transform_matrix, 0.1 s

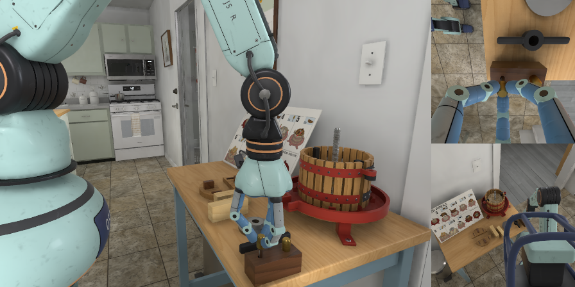R 370 -208 86, 0 1 -100, 87 -50 -1, 11, tips 0 -14 146, 11 7 146, -12 7 145. Base. Camera 149 -559 351, 35 91 -22, 93 -37 -2
matrix: 0.501 0.865 -0.004 0.370 0.865 -0.501 0.007 -0.208 0.004 -0.007 -1.000 0.086; gripper: 0.011; thumb: 0.000 -0.014 0.146; index: 0.011 0.007 0.146; middle: -0.012 0.007 0.145
base: 0.000 0.000 0.000

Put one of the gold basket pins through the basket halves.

matrix: 0.502 0.865 -0.005 0.375 0.865 -0.502 0.008 -0.208 0.004 -0.008 -1.000 0.115; gripper: 0.000; thumb: 0.000 -0.007 0.142; index: 0.001 0.000 0.140; middle: -0.002 0.001 0.140
